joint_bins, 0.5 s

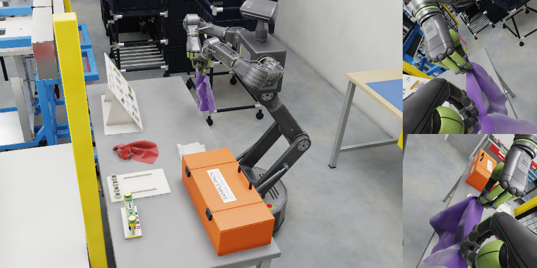R joints 94 44 -65 120 110 -76 -4, 343 -63 273, 1 0 -100, 10 99 0, 0, tips 17 47 121, 23 54 124, 7 53 124, -10 43 56, -22 42 51. L joints 123 52 -97 122 122 -58 -8, 344 80 281, 0 -1 -100, -22 98 -1, 0, tips 15 -45 123, 23 -56 125, 6 -55 124, -10 -43 56, -22 -42 51. Torso joints 418. Base. Camera 888 2026 1257, -23 -80 -55, -97 25 3

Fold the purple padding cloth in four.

114 135 118 141 113 142 125 0 128 128 128 128 128 128 128 128 128 128 128 128 128 128 128 115 132 120 142 107 143 133 0 128 128 128 128 128 128 128 128 128 128 128 128 128 128 128 129 128 128 128
